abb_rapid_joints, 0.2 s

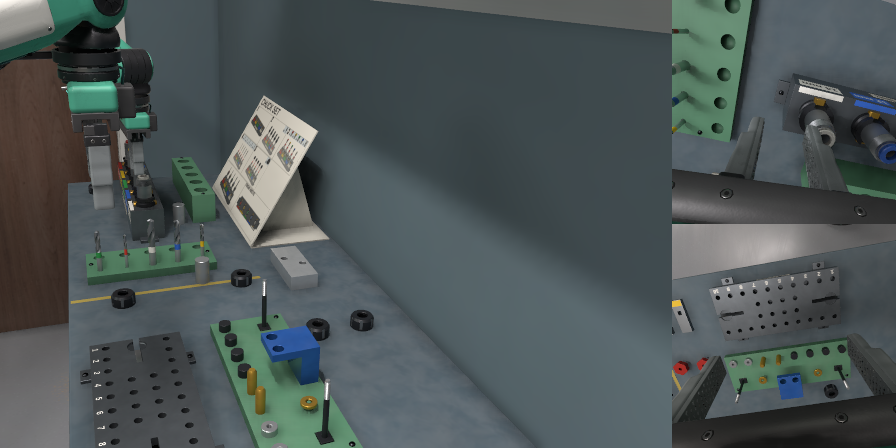R joints 127 77 -109 115 -75 102 -141, 461 -425 334, 0 0 -100, 0 100 0, 110. L joints 103 36 -108 106 -83 78 -110, 556 144 179, 0 0 -100, -5 100 0, 36. Torso joints 698. Base. Camera 436 -1146 568, 39 84 -38, 91 -40 6
T_ROB_R: MoveAbsJ [127.0,76.6,-108.5,115.1,-75.2,102.1,-141.2], vmax, fine, tool0;
T_ROB_R: g_MoveTo 110.0;
T_ROB_L: MoveAbsJ [102.6,36.4,-107.5,106.3,-82.9,77.7,-109.6], vmax, fine, tool0;
T_ROB_L: g_MoveTo 35.9;
Set_torso [697.7];
Set_base [0.0,0.0,0.0];

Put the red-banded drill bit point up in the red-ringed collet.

T_ROB_R: MoveAbsJ [127.1,76.5,-108.4,115.1,-75.1,102.2,-141.2], vmax, fine, tool0;
T_ROB_L: MoveAbsJ [101.9,30.3,-107.4,107.0,-83.6,76.1,-101.4], vmax, fine, tool0;
Set_torso [696.2];
Set_base [0.0,0.1,0.0];
